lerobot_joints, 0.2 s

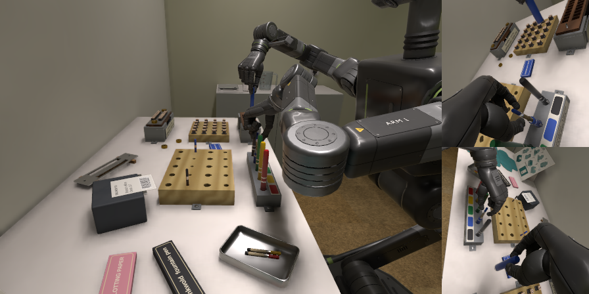R joints 146 79 -113 114 119 -72 -20, 412 -295 241, 0 0 -100, 56 83 0, 2, tips 15 35 124, 16 59 126, 6 45 63, -10 43 56, -22 42 51. L joints 88 13 -76 118 49 -83 59, 411 -104 126, 7 -6 -100, -74 66 -9, 7, tips 14 -31 124, 16 -63 125, 6 -44 74, -10 -41 65, -22 -39 59. Torso joints 181. Base. Camera 522 641 402, 1 -92 -39, -100 -1 1
{"right_j1.pos": 145.8, "right_j2.pos": 78.9, "right_j3.pos": -113.4, "right_j4.pos": 114.2, "right_j5.pos": 119.3, "right_j6.pos": -71.6, "right_j7.pos": -19.9, "right_grip.pos": 2, "right_thumb_x.pos": 15.2, "right_thumb_y.pos": 34.6, "right_thumb_z.pos": 124.3, "right_index_x.pos": 15.7, "right_index_y.pos": 58.5, "right_index_z.pos": 125.9, "right_middle_x.pos": 6.3, "right_middle_y.pos": 44.8, "right_middle_z.pos": 62.9, "right_ring_x.pos": -10.4, "right_ring_y.pos": 43.1, "right_ring_z.pos": 55.6, "right_little_x.pos": -21.9, "right_little_y.pos": 41.8, "right_little_z.pos": 50.8, "left_j1.pos": 88.3, "left_j2.pos": 13.3, "left_j3.pos": -76.0, "left_j4.pos": 118.2, "left_j5.pos": 49.1, "left_j6.pos": -83.0, "left_j7.pos": 58.7, "left_grip.pos": 7, "left_thumb_x.pos": 14.0, "left_thumb_y.pos": -31.5, "left_thumb_z.pos": 123.8, "left_index_x.pos": 16.2, "left_index_y.pos": -63.0, "left_index_z.pos": 125.2, "left_middle_x.pos": 6.4, "left_middle_y.pos": -43.5, "left_middle_z.pos": 74.1, "left_ring_x.pos": -9.7, "left_ring_y.pos": -41.1, "left_ring_z.pos": 64.7, "left_little_x.pos": -21.9, "left_little_y.pos": -39.3, "left_little_z.pos": 58.8, "t1.pos": 181.0, "forward.pos": 0.0, "left.pos": 0.0, "turn_left.pos": 0.0}

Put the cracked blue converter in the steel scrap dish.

{"right_j1.pos": 145.8, "right_j2.pos": 78.9, "right_j3.pos": -113.4, "right_j4.pos": 114.2, "right_j5.pos": 119.3, "right_j6.pos": -71.6, "right_j7.pos": -19.9, "right_grip.pos": 0, "right_thumb_x.pos": 16.6, "right_thumb_y.pos": 45.8, "right_thumb_z.pos": 121.1, "right_index_x.pos": 17.4, "right_index_y.pos": 47.3, "right_index_z.pos": 122.4, "right_middle_x.pos": 6.3, "right_middle_y.pos": 44.8, "right_middle_z.pos": 62.9, "right_ring_x.pos": -10.6, "right_ring_y.pos": 43.4, "right_ring_z.pos": 55.3, "right_little_x.pos": -21.4, "right_little_y.pos": 41.4, "right_little_z.pos": 50.8, "left_j1.pos": 87.6, "left_j2.pos": 13.4, "left_j3.pos": -76.6, "left_j4.pos": 118.2, "left_j5.pos": 48.1, "left_j6.pos": -82.5, "left_j7.pos": 58.8, "left_grip.pos": 6, "left_thumb_x.pos": 14.1, "left_thumb_y.pos": -31.2, "left_thumb_z.pos": 123.6, "left_index_x.pos": 15.2, "left_index_y.pos": -62.1, "left_index_z.pos": 125.2, "left_middle_x.pos": 6.4, "left_middle_y.pos": -43.9, "left_middle_z.pos": 73.8, "left_ring_x.pos": -9.7, "left_ring_y.pos": -40.2, "left_ring_z.pos": 65.2, "left_little_x.pos": -21.7, "left_little_y.pos": -39.3, "left_little_z.pos": 58.9, "t1.pos": 181.0, "forward.pos": 0.0, "left.pos": -0.1, "turn_left.pos": 0.0}
